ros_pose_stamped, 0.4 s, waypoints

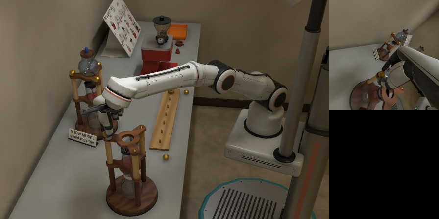R 540 520 329, 3 -4 -100, 73 -68 5, 15, tips 23 40 177, 22 90 178, 10 63 99, -14 59 88, -30 57 80. Base. Camera -103 1466 1244, 32 -74 -59, -92 -40 -1
pose: {position: {x: 0.5399, y: 0.5204, z: 0.3290}, orientation: {x: 0.918, y: 0.396, z: 0.006, w: 0.023}}
gripper: {position: 0.0154}
thumb: {thumb_x: 0.0225, thumb_y: 0.0398, thumb_z: 0.1769}
index: {index_x: 0.0219, index_y: 0.0897, index_z: 0.1781}
middle: {middle_x: 0.0096, middle_y: 0.0634, middle_z: 0.0987}
ring: {ring_x: -0.0142, ring_y: 0.0590, ring_z: 0.0881}
little: {little_x: -0.0304, little_y: 0.0572, little_z: 0.0797}
base: {forward: 0.0000, left: 0.0000, turn_left: 0.000}

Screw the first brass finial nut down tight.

pose: {position: {x: 0.5398, y: 0.5203, z: 0.3287}, orientation: {x: 0.918, y: 0.396, z: 0.006, w: 0.023}}
gripper: {position: 0.0019}
thumb: {thumb_x: 0.0019, thumb_y: 0.0500, thumb_z: 0.1766}
index: {index_x: 0.0411, index_y: 0.0807, index_z: 0.1778}
middle: {middle_x: 0.0095, middle_y: 0.0633, middle_z: 0.0983}
ring: {ring_x: -0.0142, ring_y: 0.0590, ring_z: 0.0880}
little: {little_x: -0.0300, little_y: 0.0573, little_z: 0.0794}
base: {forward: 0.0000, left: 0.0001, turn_left: 0.000}
